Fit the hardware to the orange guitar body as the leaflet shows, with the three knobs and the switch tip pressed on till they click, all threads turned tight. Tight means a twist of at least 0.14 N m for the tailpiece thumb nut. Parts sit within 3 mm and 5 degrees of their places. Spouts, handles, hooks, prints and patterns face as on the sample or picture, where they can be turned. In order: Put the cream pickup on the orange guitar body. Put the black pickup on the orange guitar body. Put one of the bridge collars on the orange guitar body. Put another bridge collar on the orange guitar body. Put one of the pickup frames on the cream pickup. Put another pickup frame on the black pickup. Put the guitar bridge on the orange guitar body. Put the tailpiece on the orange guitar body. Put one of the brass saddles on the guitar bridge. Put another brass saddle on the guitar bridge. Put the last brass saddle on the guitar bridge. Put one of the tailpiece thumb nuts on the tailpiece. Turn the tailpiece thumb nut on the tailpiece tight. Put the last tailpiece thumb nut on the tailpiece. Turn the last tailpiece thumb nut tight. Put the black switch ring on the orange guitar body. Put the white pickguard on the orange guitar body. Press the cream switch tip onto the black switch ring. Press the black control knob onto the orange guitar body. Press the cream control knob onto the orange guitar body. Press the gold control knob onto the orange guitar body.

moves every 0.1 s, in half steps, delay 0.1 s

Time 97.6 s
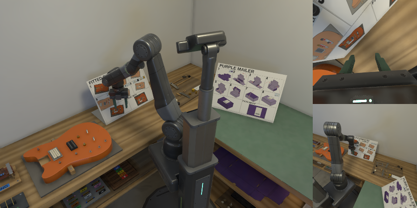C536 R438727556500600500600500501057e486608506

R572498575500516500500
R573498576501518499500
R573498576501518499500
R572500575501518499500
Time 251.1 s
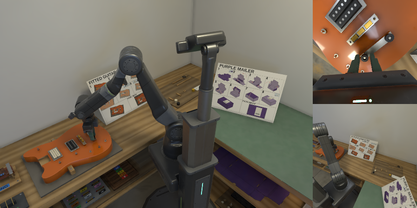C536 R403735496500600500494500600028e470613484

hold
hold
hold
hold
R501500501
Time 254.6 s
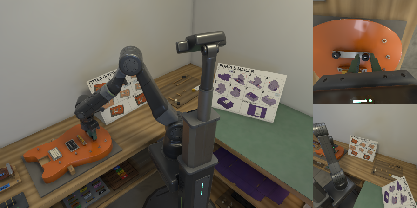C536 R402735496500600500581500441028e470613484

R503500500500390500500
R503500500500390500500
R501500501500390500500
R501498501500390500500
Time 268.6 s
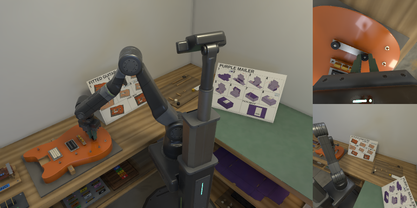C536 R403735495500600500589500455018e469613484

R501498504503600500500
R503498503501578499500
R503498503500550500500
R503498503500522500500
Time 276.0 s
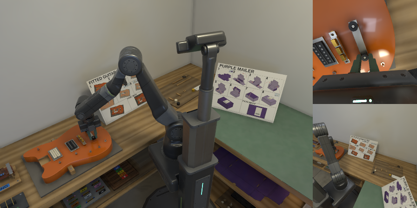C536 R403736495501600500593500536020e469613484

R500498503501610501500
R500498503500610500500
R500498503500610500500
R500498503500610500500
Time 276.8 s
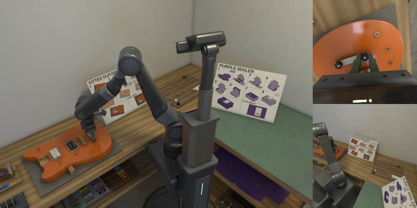C536 R402736496500600500537499407020e469613484

hold
hold
R501498501501500499500
hold
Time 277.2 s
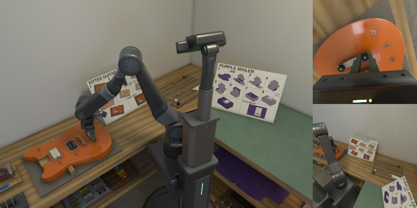C536 R402736496500600500527500404020e469613484

hold
R503498503500498500510
R503498503500498500508
hold
R501498501500500500500
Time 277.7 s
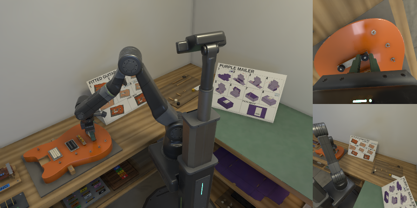C536 R403736496500600500528500404030e469613484

R501498499500496500500
R501500499500476500500
R501500501500450500500
R501500501500422500500
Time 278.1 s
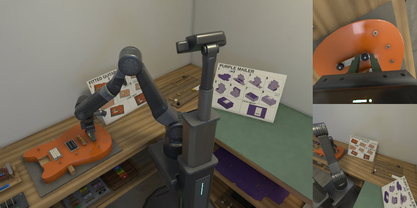C536 R402736496501600500540500408028e469613484

R503498500499400501500
R503498500499392501500
R501498501500390500500
R501500501500390500500
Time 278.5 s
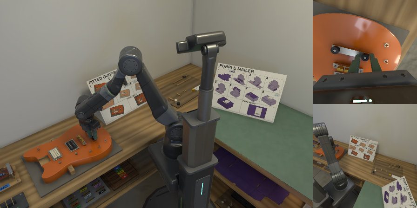C536 R403735496500600500591500460028e469613484

R503500500500390500500
R503498500500390500500
R501498501500390500500
R501498501500390500500
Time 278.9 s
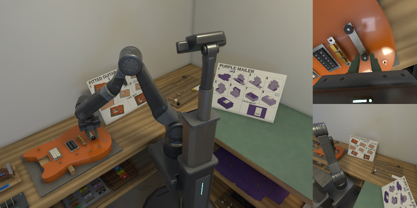C536 R403735496500600500591500541028e469613484

R503500500500390500500
R501500499500390500500
R500498500500390500500
R501498501500390500500
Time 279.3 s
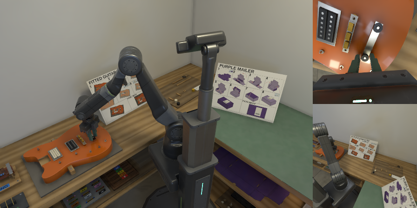C536 R403736496500600500541500591028e469613484

R503498500500390500500
R503500500500390500500
R501500501500390500500
R501498501500390500500
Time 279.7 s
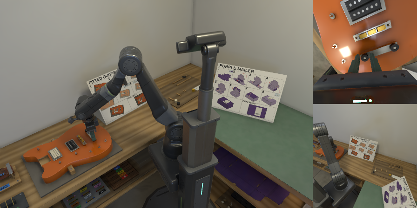C536 R403736496500600500451500587028e469613484

R501498501500390500500
R503498500500390500500
R503500500500390500500
R503500500500390500500
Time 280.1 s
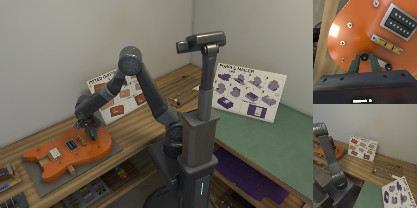C536 R403735496500600500402500522028e469613484

R501500501500390500500
R501498501500390500500
R501498501500390500500
R501498499500390500500
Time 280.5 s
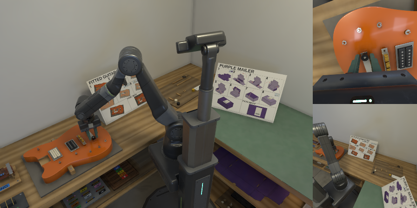C536 R403735496500600500418500442028e469613484

R501498499500392500500
R501500501499410501500
R501500501499436501500
R501498501500466500500
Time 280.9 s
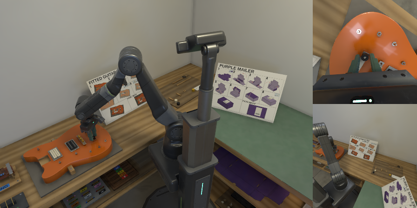C536 R403736496500600500477500403028e469613484

R503498500500488500500
hold
R501500501500500500472
hold
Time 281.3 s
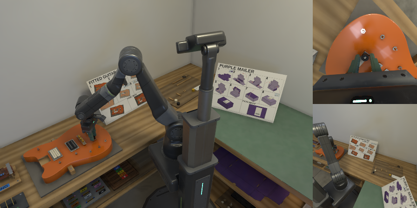C536 R403735496500600500487500401028e469613484

hold
R503498500
hold
hold
R503498500500506500500
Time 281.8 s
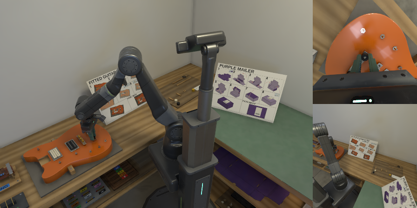C536 R402736496500600500487500401018e469613484

R503498500500534500500
R503498500500564500500
R503498500500588500500
R503498500500602500500
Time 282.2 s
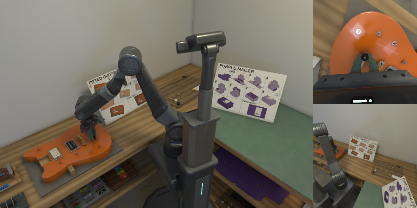C536 R402736496500600500463500407018e469613484

R503498500500608500500
R503498500500610500500
R501498499500610500500
R501498499500610500500
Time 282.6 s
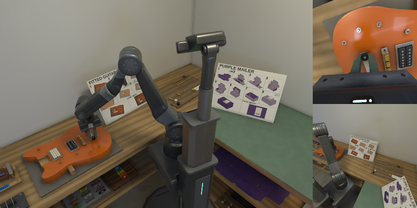C536 R403736496500600500408500462018e469613484

R501498499500610500500
R500498500500610500500
R500498500500610500500
R499498499500610500500
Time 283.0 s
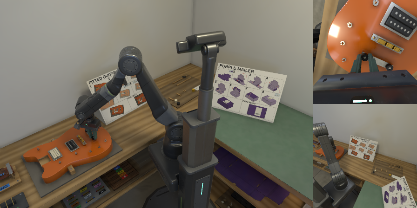C536 R403736496501600500410500543018e469613484

R499498499501612501500
R499498499501610501500
R497498500500610503500
R497498500500610503500
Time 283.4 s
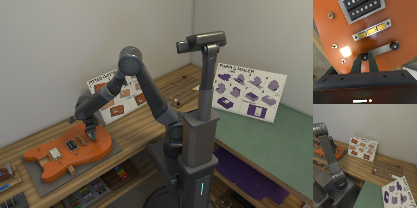C536 R403736496501600500471500596018e469613484

R499498501501610501500
R499498501501608501500
R497498503501596501500
R497498503501578501500
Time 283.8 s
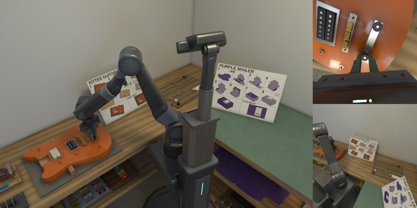C536 R403736495501600500551500586018e469613484

R497498503501546501500
hold
hold
R499498504501500501500
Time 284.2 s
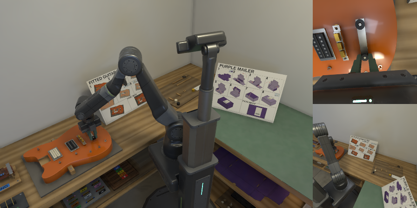C536 R403736495501600500579499561018e469614484

hold
hold
R499498504501510501500
R499498504501524501500
R499498504501538501500
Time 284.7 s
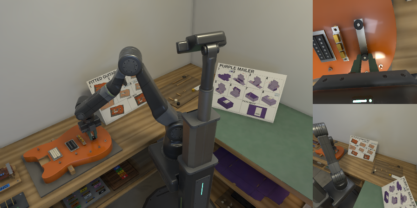C536 R403736495501600500583499556018e469614484

R499498504501548501500
R499498504501554501500
R499498504501554501500
R499498504501554501500
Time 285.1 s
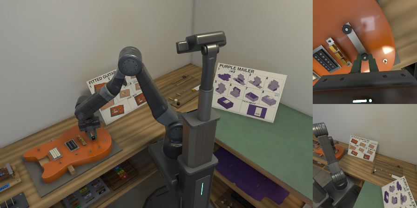C536 R403736495501600500598499522018e469614484

R499498504501556501500
R500498503501556501500
R501498504501554501500
R501498504501554501500
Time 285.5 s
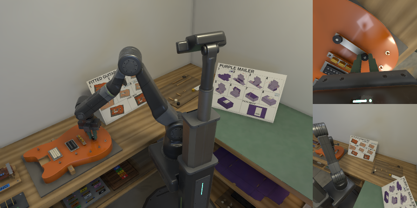C536 R403736495501600500598499480018e469614484

R501498504501552501500
R501498501500486500500
hold
hold
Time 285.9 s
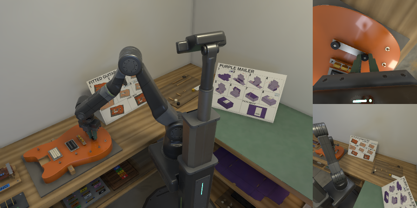C536 R403736496500600500596500470019e469613484

hold
hold
R503500500500506500500
R503500500500516500500
R501500501500522500500
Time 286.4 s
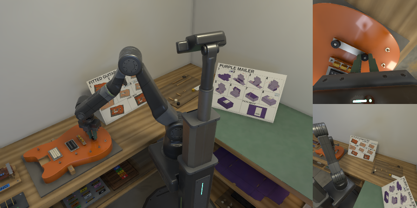C536 R403736495500600500595500469018e469613484

R501500501500522500500
R503500500500514500500
hold
hold
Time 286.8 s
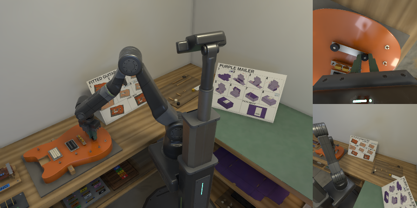C536 R403736495500600500591500459019e469613484

R503498500500504500510
hold
hold
hold
R500486500
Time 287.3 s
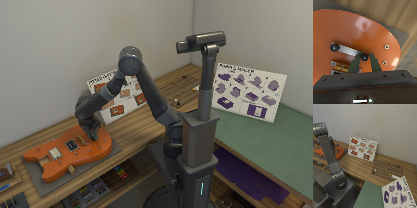C536 R403736495500600500591500458029e469613484

R500462500
R501454501
R504462504
R512478516
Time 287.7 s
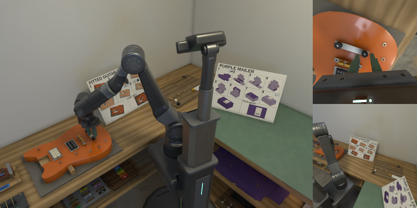C536 R403730495500600500590500457029e473611485

R528492534
R546498556
R559500576501502499500
R566498586501502499511
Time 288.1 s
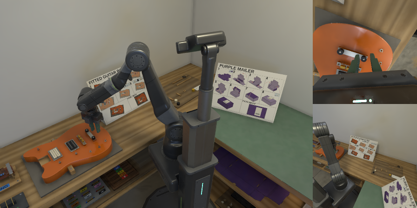C536 R408727502500600500590500457029e478609487

R569498589
R569498589503502500500
R569500589
R570500588501502499500
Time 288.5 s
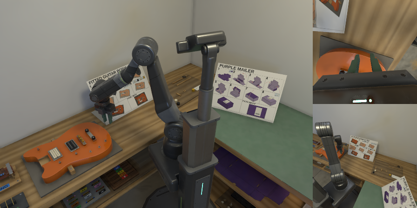C536 R423727522500600500590500456029e486607494

R570500588
R569498589
R569500589504502499500
R569500589
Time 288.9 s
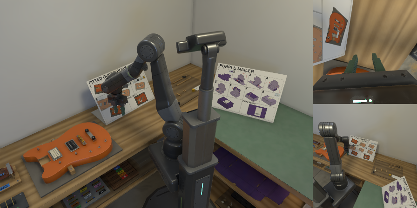C536 R438727541501600500589499455040e492605499

R569498589
R569498592501502499500
R568500590
R569500589
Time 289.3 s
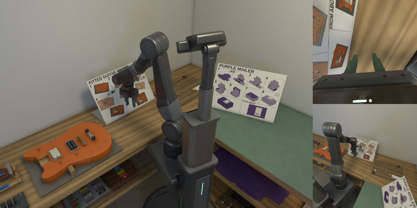C536 R453727560501600502589500454040e495606506

R569500589503502497500
R569498589
R568500590
R568500590503502500500
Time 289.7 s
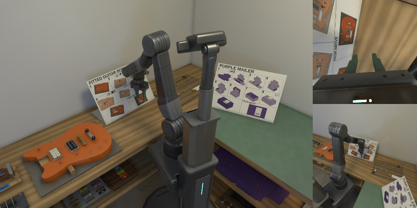C536 R468727580502600502588499453040e496607515

R568500588504502499500
R568498588
R569498589
R569500589501502499500
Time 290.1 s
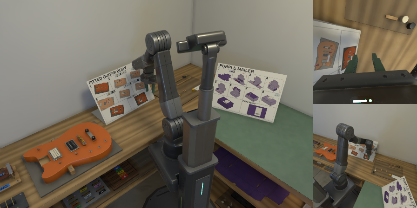C536 R483727599502600504588500452040e499611527

R568500588
R566498586503502497500
R569498586
R569498586
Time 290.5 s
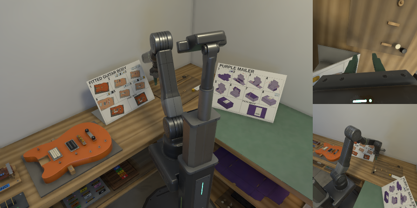C536 R497727619503600504587500451040e502616540

R569500586503502500500
R566500586
R566498586501502499500
R566498586503502497500
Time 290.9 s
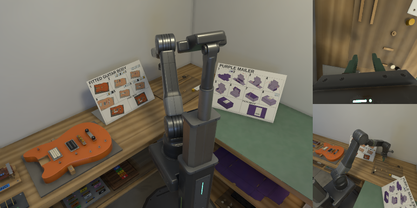C536 R513727638503600505586500450040e508624554

R568498585
R568498585503502500500
R568498585
R568502585501502499500
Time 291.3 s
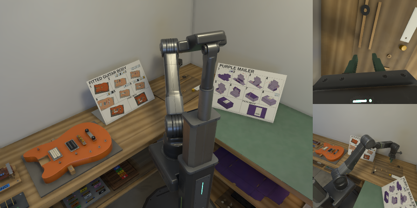C536 R528727658504600506586500449040e514637568

R565508585
R559526579
R551546567504502499500
R535550545
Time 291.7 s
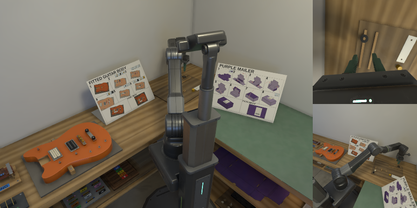C536 R542730676504600506585499448040e521658583

R517534520
R504516504
hold
hold
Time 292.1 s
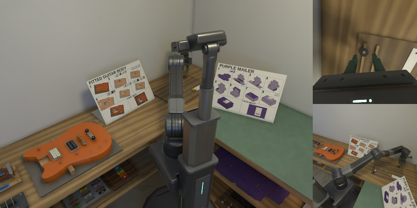C536 R547738683505600507585500447040e523670589

hold
hold
R497498497
R494496494
hold
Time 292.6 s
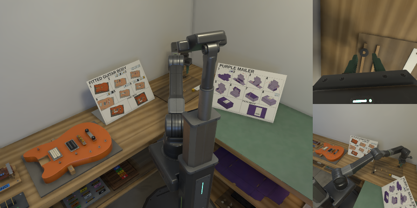C536 R547739683505600507585500447040e523670589

hold
hold
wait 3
R499502499
R497508500
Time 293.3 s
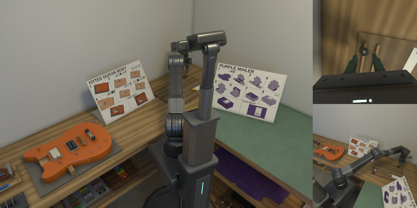C536 R547738683505600507585500447040e523669588

R497520500
R499530501
R501534501
R501534501
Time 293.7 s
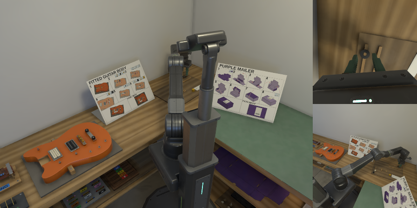C536 R546744683505600507585500447040e523672589

R501524499
R500512497
hold
hold
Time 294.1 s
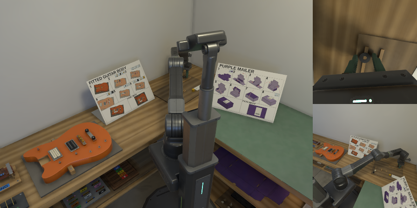C536 R547749684505600507585500447040e523674590

hold
R497498497500498500460
hold
R500498497500500500500
hold
